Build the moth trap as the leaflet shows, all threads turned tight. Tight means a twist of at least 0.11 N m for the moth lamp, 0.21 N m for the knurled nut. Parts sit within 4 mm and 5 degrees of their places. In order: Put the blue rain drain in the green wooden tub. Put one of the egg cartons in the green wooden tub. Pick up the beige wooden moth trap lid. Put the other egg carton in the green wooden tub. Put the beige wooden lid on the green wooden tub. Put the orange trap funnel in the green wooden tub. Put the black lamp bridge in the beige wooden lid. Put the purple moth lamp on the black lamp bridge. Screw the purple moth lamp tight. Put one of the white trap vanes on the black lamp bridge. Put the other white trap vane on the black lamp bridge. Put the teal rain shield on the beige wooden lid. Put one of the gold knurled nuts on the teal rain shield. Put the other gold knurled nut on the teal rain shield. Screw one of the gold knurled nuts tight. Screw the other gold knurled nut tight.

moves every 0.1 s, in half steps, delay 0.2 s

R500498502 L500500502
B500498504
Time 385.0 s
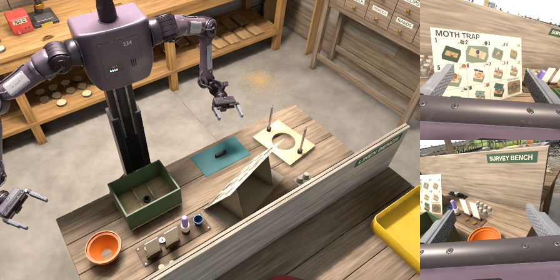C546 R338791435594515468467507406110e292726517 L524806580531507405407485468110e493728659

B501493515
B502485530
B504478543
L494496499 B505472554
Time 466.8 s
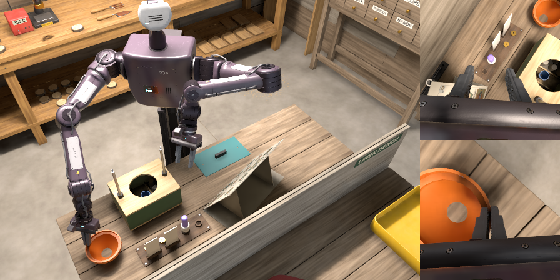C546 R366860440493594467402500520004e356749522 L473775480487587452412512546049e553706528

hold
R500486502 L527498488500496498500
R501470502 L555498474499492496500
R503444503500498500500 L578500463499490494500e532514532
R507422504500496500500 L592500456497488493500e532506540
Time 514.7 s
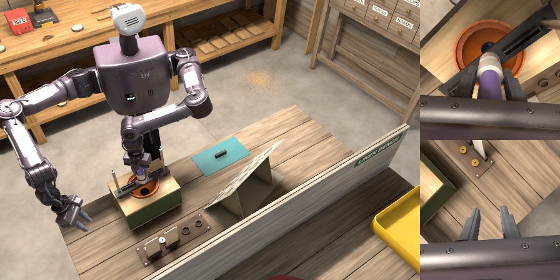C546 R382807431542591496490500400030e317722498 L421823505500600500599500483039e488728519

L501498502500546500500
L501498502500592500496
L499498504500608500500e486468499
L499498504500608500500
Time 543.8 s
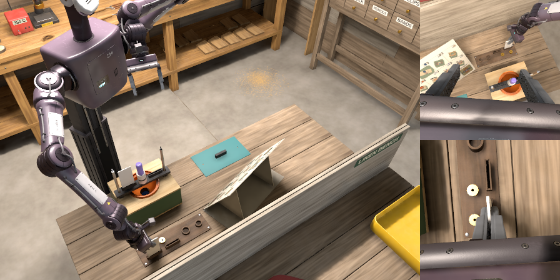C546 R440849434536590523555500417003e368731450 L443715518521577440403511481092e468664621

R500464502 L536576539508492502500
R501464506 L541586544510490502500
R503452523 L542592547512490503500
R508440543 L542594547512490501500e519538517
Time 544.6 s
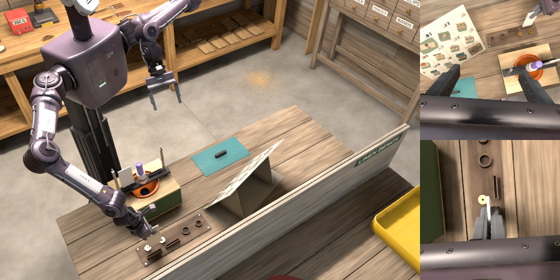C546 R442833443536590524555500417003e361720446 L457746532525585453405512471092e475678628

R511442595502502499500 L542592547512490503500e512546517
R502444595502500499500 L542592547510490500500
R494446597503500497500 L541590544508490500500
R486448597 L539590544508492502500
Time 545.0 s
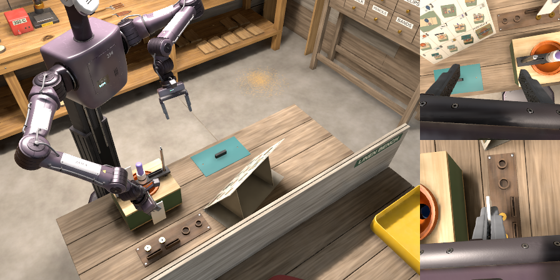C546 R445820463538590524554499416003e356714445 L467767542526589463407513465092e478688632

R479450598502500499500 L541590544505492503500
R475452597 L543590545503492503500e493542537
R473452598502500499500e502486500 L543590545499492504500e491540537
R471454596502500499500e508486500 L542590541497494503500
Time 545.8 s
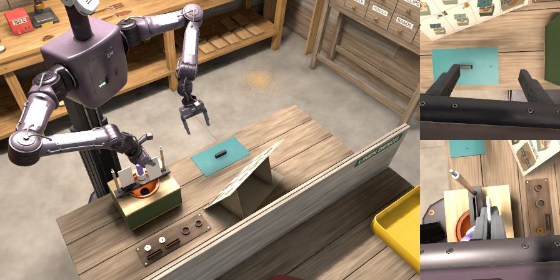C546 R437799505541588526554500416003e353710445 L486808560526592471411511455092e477708646

R495528513 L540590538493494503500
L540590538493494503500
L538588538493496503500e495546495
L538588538493496503500e496548489
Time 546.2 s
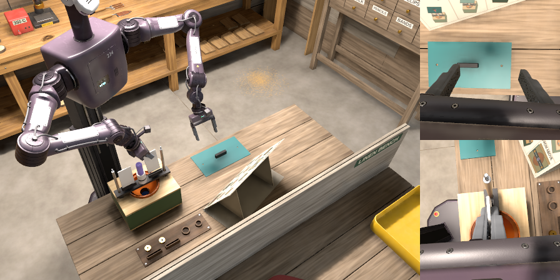C546 R435802514541587526554500416003e358712445 L495828569525592469413507451092e474717651

L538586538495496503500
L537580535495496503500
L529564527495496503500
L518544519
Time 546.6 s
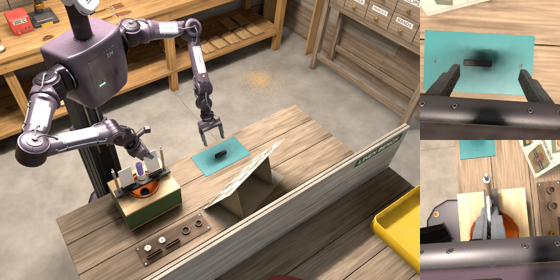C546 R435802514541587526554500416003e358712445 L505848577524591466415503448092e474727648

L508520508498498500500
L499504504
hold
hold
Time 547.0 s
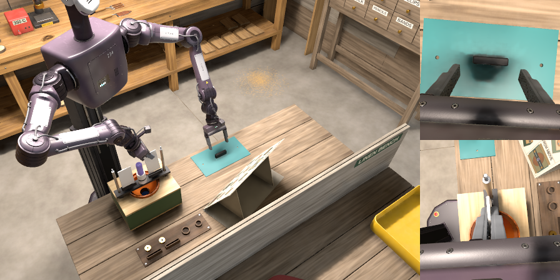C546 R435802514541587526554500416003e358712445 L510859582523590464416500446092e474733645

hold
hold
R497500497 L499498498
L499498496
hold
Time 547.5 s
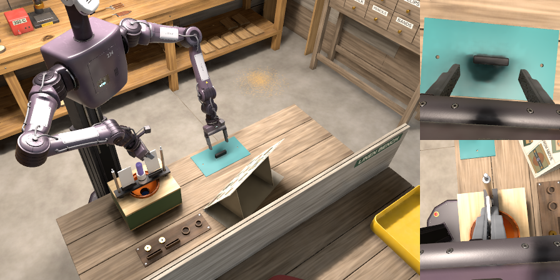C546 R435802513541587526554500416003e358712445 L509859582523590464416500446092e474733645

R498500500
hold
hold
R500504502
R503508505500498500500
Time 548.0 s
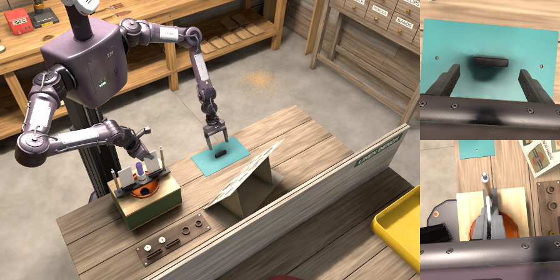C546 R435802513541587526554500416003e357712445 L510859581523590464416500446092e474733645

R501510504
R500510500
R497506497
R493502496
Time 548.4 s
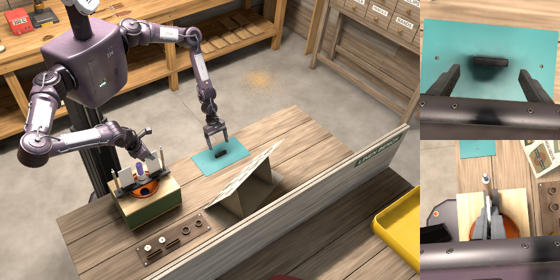C546 R435804514540588527555500416003e359713445 L510859581523590464416500446092e474733645

R496502499497500503500
R503504505494500507500
R507504506494500507500
R505504503497500505500
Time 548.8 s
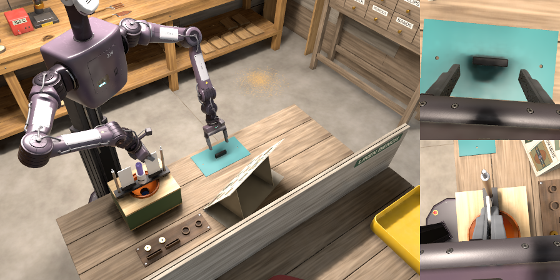C546 R435805514538589525555500416003e362713446 L509859581523590464416500446092e474733645

R501502502497500503500
hold
hold
hold
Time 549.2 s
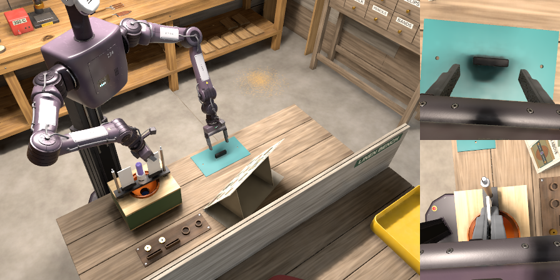C546 R437806515535591523555500416003e366712447 L510859581523590464416500446092e474733645

hold
R498506500
R498512500
R498516500
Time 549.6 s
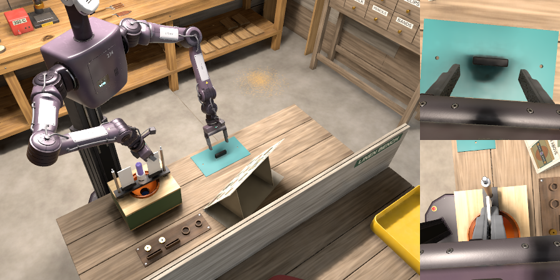C546 R437807514535591523555500416003e366713447 L510859581523590464416500446092e474733645

R498514500500500500510
R496508499500500500506
hold
hold
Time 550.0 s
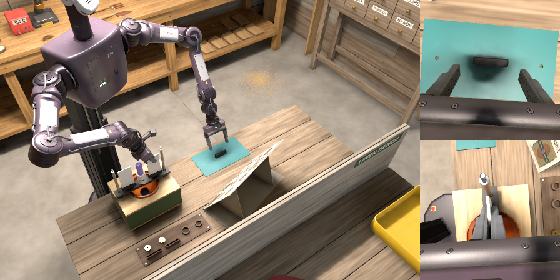C546 R437809514535591523555500416003e367714447 L510859581523590464416500446092e474733645

R498496501
R498482501
R498468500
R498460500
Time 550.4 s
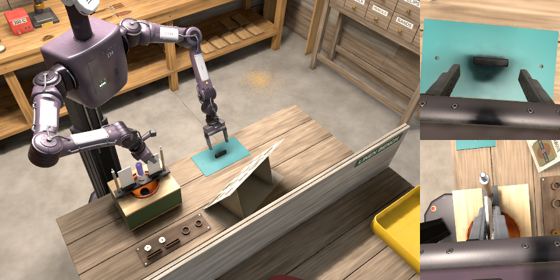C546 R436808515535591523555500416008e366714447 L510859581523590464416500446092e474733645

R498460500
R498464500
R498470500
R496482501
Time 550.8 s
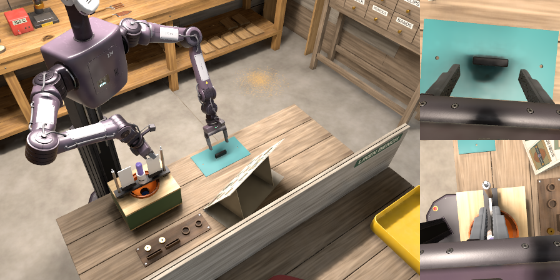C546 R437801514535591523555500416008e365711446 L510859581523590464416500446092e474733645

hold
R498498500
hold
L498502500
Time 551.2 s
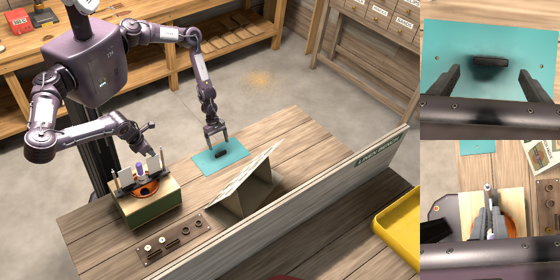C546 R436798515535591523555500416008e364709446 L510859581523590464416500446092e474733645

L502520492
L506538485
L506544481
L508542481
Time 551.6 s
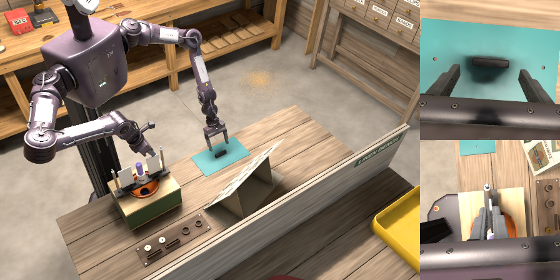C546 R436798515535591523555500416008e364709446 L510862580523590464416500446092e474735643

L508534485500500500500
L505526489
L501514494
hold
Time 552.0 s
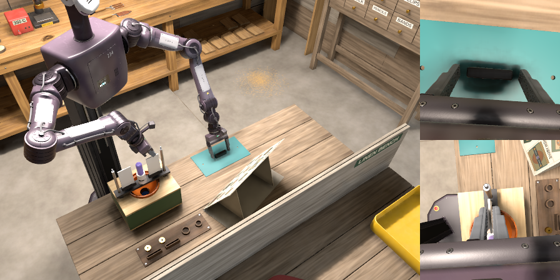C546 R437798514535591523555500416008e364709446 L512872576523590464416500446092e473744633

L498498501
L498498501500500500460
L498498501500500500460
L498498500500500500460
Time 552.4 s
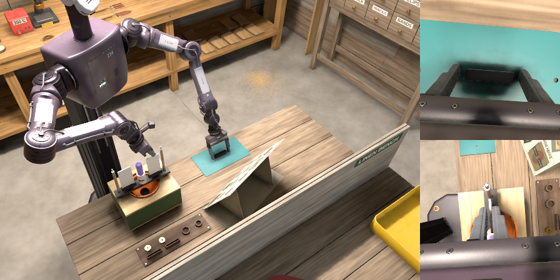C546 R436798514535591523555500416008e364709446 L512873576523590464416500446092e473744633

hold
L498498500500500500460
L498498500500500500490
L500498500500500500490
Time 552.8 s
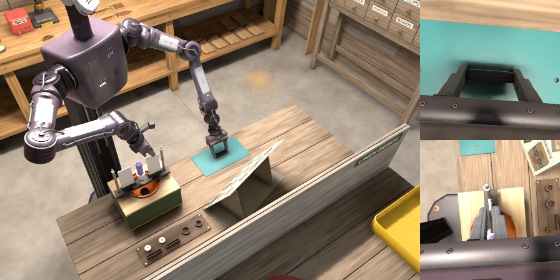C546 R436798514535591523555500416008e364709446 L512873576523591464416500446070e473744633

L500498500500500500490
hold
L498498501
hold
hold
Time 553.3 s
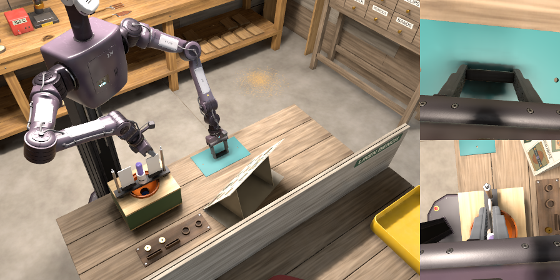C546 R436798514535591523555500416008e364709446 L513873576523591464416500446070e473744633

hold
hold
R498488501 L498486500
R499482496500502500532 L496470499
R508488473500514500500 L493444494
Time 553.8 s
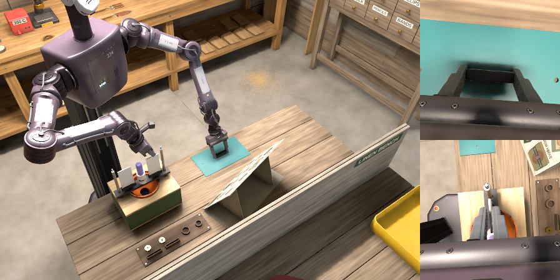C546 R436797514535591523555500416008e364709446 L512873576523591464416500446070e473744633

R520502449500528500500 L486424491
R529526427498538500500e496506499 L475408482
R535548414498544500500e506514501 L469402474e506442536
R537556410498546500500 L468400472e503446531
